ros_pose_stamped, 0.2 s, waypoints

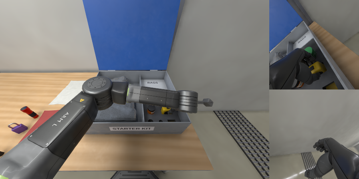R 399 -528 331, 24 -20 -95, 73 -61 31, 78, tips 15 0 124, 21 93 126, 4 93 125, -13 93 122, -27 92 108. L 426 -197 85, 0 0 -100, -100 2 0, 27, tips 15 -24 125, 21 -66 126, 4 -67 125, -13 -67 121, -27 -63 109. Base. Head 0 38. Camera 126 -4 526, 72 0 -69, 0 -100 0
right_pose: {position: {x: 0.3990, y: -0.5284, z: 0.3314}, orientation: {x: 0.896, y: 0.416, z: 0.067, w: 0.141}}
right_gripper: {position: 0.0783}
right_thumb: {thumb_x: 0.0146, thumb_y: -0.0002, thumb_z: 0.1245}
right_index: {index_x: 0.0212, index_y: 0.0933, index_z: 0.1255}
right_middle: {middle_x: 0.0040, middle_y: 0.0929, middle_z: 0.1254}
right_ring: {ring_x: -0.0127, ring_y: 0.0933, ring_z: 0.1220}
right_little: {little_x: -0.0269, little_y: 0.0922, little_z: 0.1080}
left_pose: {position: {x: 0.4258, y: -0.1974, z: 0.0854}, orientation: {x: 0.700, y: -0.714, z: 0.001, w: 0.001}}
left_gripper: {position: 0.0270}
left_thumb: {thumb_x: 0.0150, thumb_y: -0.0244, thumb_z: 0.1246}
left_index: {index_x: 0.0205, index_y: -0.0660, index_z: 0.1255}
left_middle: {middle_x: 0.0041, middle_y: -0.0667, middle_z: 0.1253}
left_ring: {ring_x: -0.0128, ring_y: -0.0669, ring_z: 0.1211}
left_little: {little_x: -0.0272, little_y: -0.0634, little_z: 0.1089}
base: {forward: 0.0000, left: 0.0000, turn_left: 0.000}
head: {pan: 0.001, tilt: 0.665}

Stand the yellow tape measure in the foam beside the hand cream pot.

right_pose: {position: {x: 0.3989, y: -0.5284, z: 0.3316}, orientation: {x: 0.896, y: 0.416, z: 0.067, w: 0.141}}
right_thumb: {thumb_x: 0.0146, thumb_y: -0.0001, thumb_z: 0.1245}
right_index: {index_x: 0.0212, index_y: 0.0935, index_z: 0.1255}
right_middle: {middle_x: 0.0041, middle_y: 0.0931, middle_z: 0.1254}
right_ring: {ring_x: -0.0127, ring_y: 0.0935, ring_z: 0.1220}
right_little: {little_x: -0.0275, little_y: 0.0950, little_z: 0.1068}
left_pose: {position: {x: 0.4253, y: -0.1974, z: 0.0807}, orientation: {x: 0.700, y: -0.714, z: 0.001, w: 0.001}}
left_gripper: {position: 0.0119}
left_thumb: {thumb_x: 0.0160, thumb_y: -0.0447, thumb_z: 0.1192}
left_index: {index_x: 0.0202, index_y: -0.0537, index_z: 0.1224}
left_middle: {middle_x: 0.0043, middle_y: -0.0628, middle_z: 0.1235}
left_ring: {ring_x: -0.0125, ring_y: -0.0646, ring_z: 0.1203}
left_little: {little_x: -0.0272, little_y: -0.0641, little_z: 0.1089}
head: {pan: 0.003, tilt: 0.664}
